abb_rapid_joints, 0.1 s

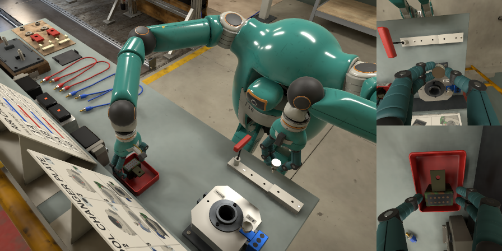R joints 94 54 -82 76 96 -81 44, 568 -222 48, 0 -1 -100, 100 -5 0, 66, tips 0 -42 145, 12 41 147, -12 41 146. L joints 103 68 -64 121 -72 97 158, 374 158 203, 0 1 -100, 18 98 1, 16, tips 0 18 145, 12 -15 147, -12 -15 146. Torso joints 466. Base. Camera 890 249 803, -55 -43 -72, -64 77 4
T_ROB_R: MoveAbsJ [94.2,54.1,-81.9,75.9,95.5,-80.8,44.3], vmax, fine, tool0;
T_ROB_R: g_MoveTo 66.1;
T_ROB_R: Set_thumb [0.0,-42.1,145.2];
T_ROB_R: Set_index [11.5,41.1,146.6];
T_ROB_R: Set_middle [-11.5,41.2,146.5];
T_ROB_L: MoveAbsJ [102.8,67.5,-64.0,120.9,-71.9,96.5,157.6], vmax, fine, tool0;
T_ROB_L: g_MoveTo 15.9;
T_ROB_L: Set_thumb [0.0,17.7,145.2];
T_ROB_L: Set_index [11.5,-15.3,146.8];
T_ROB_L: Set_middle [-11.5,-15.4,146.3];
Set_torso [465.6];
Set_base [0.0,0.0,0.0];

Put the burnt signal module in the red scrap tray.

T_ROB_R: MoveAbsJ [94.6,54.4,-81.6,76.1,95.7,-81.4,44.3], vmax, fine, tool0;
T_ROB_R: g_MoveTo 67.3;
T_ROB_R: Set_thumb [0.0,-42.6,145.2];
T_ROB_R: Set_index [11.5,41.8,146.5];
T_ROB_R: Set_middle [-11.5,41.9,146.5];
T_ROB_L: g_MoveTo 0.9;
T_ROB_L: Set_thumb [0.0,-5.1,134.3];
T_ROB_L: Set_index [11.5,2.7,139.4];
T_ROB_L: Set_middle [-11.5,1.2,139.4];
Set_base [0.1,0.0,0.0];
